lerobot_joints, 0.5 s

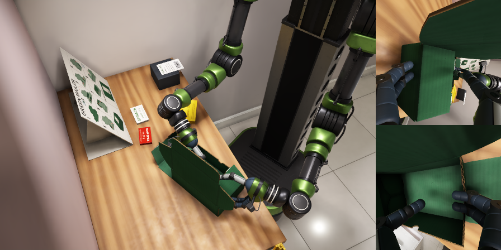R joints 1 7 91 63 -83 90, 559 -74 72, 23 39 -89, -2 -92 -40, 46, tips 0 -32 130, 12 31 130, -12 31 131. L joints 13 10 76 96 -90 74, 577 103 111, 31 -78 -54, -2 -57 82, 96, tips 0 57 145, 12 -56 147, -12 -56 146. Torso joints 658. Base. Camera 1060 364 1158, -46 -41 -79, -66 75 -1
{"right_j1.pos": 0.7, "right_j2.pos": 6.8, "right_j3.pos": 91.3, "right_j4.pos": 63.2, "right_j5.pos": -83.3, "right_j6.pos": 89.7, "right_grip.pos": 36, "right_thumb_x.pos": 0.0, "right_thumb_y.pos": -31.8, "right_thumb_z.pos": 129.5, "right_index_x.pos": 11.5, "right_index_y.pos": 31.1, "right_index_z.pos": 130.4, "right_middle_x.pos": -11.5, "right_middle_y.pos": 31.3, "right_middle_z.pos": 130.6, "left_j1.pos": 12.7, "left_j2.pos": 9.7, "left_j3.pos": 76.0, "left_j4.pos": 96.5, "left_j5.pos": -89.9, "left_j6.pos": 74.3, "left_grip.pos": 77, "left_thumb_x.pos": 0.0, "left_thumb_y.pos": 57.3, "left_thumb_z.pos": 145.3, "left_index_x.pos": 11.5, "left_index_y.pos": -56.2, "left_index_z.pos": 146.5, "left_middle_x.pos": -11.5, "left_middle_y.pos": -56.4, "left_middle_z.pos": 146.4, "t1.pos": 658.3, "forward.pos": 0.0, "left.pos": 0.0, "turn_left.pos": 0.0}

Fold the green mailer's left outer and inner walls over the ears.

{"right_j1.pos": 1.2, "right_j2.pos": 6.9, "right_j3.pos": 89.2, "right_j4.pos": 64.9, "right_j5.pos": -83.1, "right_j6.pos": 88.2, "right_grip.pos": 40, "right_thumb_x.pos": 0.0, "right_thumb_y.pos": -32.0, "right_thumb_z.pos": 129.6, "right_index_x.pos": 11.5, "right_index_y.pos": 37.4, "right_index_z.pos": 133.2, "right_middle_x.pos": -11.5, "right_middle_y.pos": 35.1, "right_middle_z.pos": 132.4, "left_j1.pos": 12.8, "left_j2.pos": 10.0, "left_j3.pos": 75.1, "left_j4.pos": 94.7, "left_j5.pos": -90.0, "left_j6.pos": 73.3, "left_grip.pos": 68, "left_thumb_x.pos": 0.0, "left_thumb_y.pos": 50.3, "left_thumb_z.pos": 146.3, "left_index_x.pos": 11.5, "left_index_y.pos": -51.2, "left_index_z.pos": 147.6, "left_middle_x.pos": -11.5, "left_middle_y.pos": -50.2, "left_middle_z.pos": 147.7, "t1.pos": 657.6, "forward.pos": 0.0, "left.pos": 0.0, "turn_left.pos": 0.0}
